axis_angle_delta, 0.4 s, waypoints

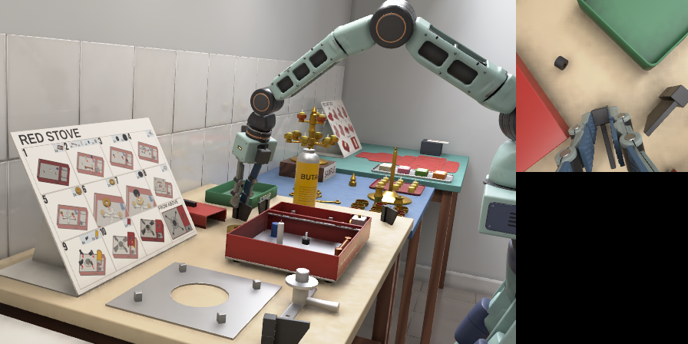R 691 11 875, 24 -13 -96, -48 -88 -1, 18. Base. Camera 110 1331 1236, 37 -91 -19, -92 -39 8

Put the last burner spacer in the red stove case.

position: 0.0 0.0 0.0; gripper: 3.6
base: 0.0 0.0 0.0
